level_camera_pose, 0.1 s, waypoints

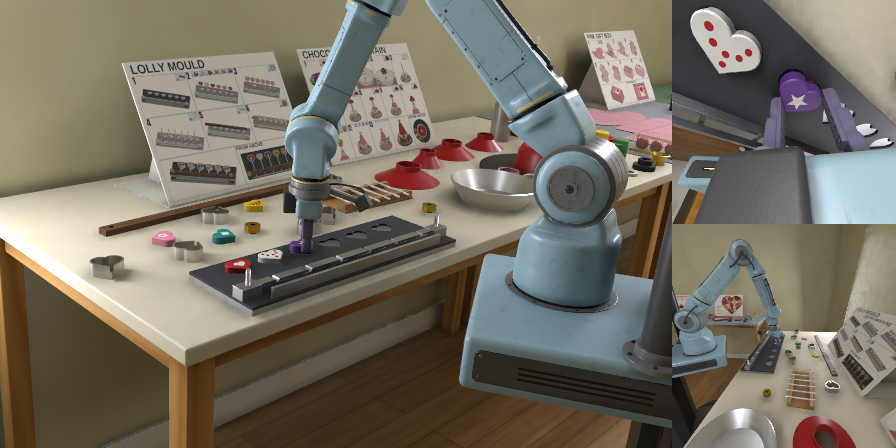R -15 489 1241, 0 100 1, -6 0 100, 38. Base. Camera 1303, 2 34 94, 100 -7 0
R496622560500600501494500600038 B500500500

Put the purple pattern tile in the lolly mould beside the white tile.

R496623560500600500495500600030
